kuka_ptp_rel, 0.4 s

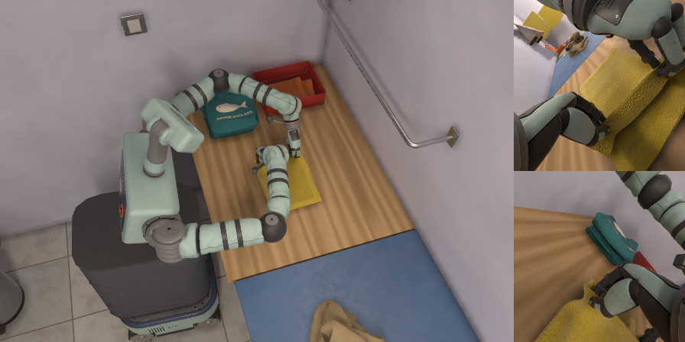R joints 105 32 -78 89 122 -57 -9, 487 122 843, 0 4 -100, -13 99 4, 2, tips 13 34 102, 17 49 105, 3 49 105. L joints 98 60 -75 80 139 -73 -29, 615 144 842, -1 5 -100, -12 99 5, 2, tips 14 -34 102, 17 -49 105, 4 -49 104. Torso joints 118. Base. Camera 249 -884 2265, 12 56 -82, 98 -22 0

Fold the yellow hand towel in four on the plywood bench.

R: PTP_REL {A1 -0.29, A2 2.19, A3 1.37, A4 1.54, A5 1.33, A6 -0.49, A7 -0.58}
R: GRIP(0.0)
R: SET_middle({middle_x 0.1, middle_y -0.9, middle_z 0.1})
L: PTP_REL {A1 2.10, A2 -0.93, A3 -0.50, A4 -0.02, A5 -0.56, A6 -1.11, A7 2.66}
L: GRIP(0.0)
L: SET_index({index_x -0.4, index_y 1.2, index_z 0.2})
